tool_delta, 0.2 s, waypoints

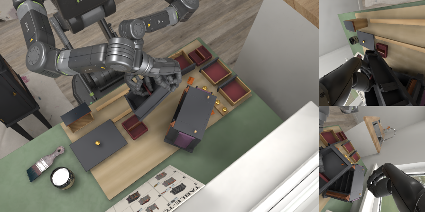R 46 766 427, 33 87 -37, 80 -5 60, 0, tips 16 42 122, 23 50 124, 6 43 119, -10 42 57, -21 38 54. L -32 913 497, 67 48 -57, 74 -47 49, 0, tips 16 -39 123, 23 -55 125, 6 -54 125, -10 -41 58, -20 -38 54. Base. Camera 1887, 1 90 43, 100 -1 0

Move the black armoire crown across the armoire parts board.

R500500500500500500501t500506498i498495498m500499499r500499500l501501500 L525496488507507494500t503475488i498512494m499512494r500500499l501500500
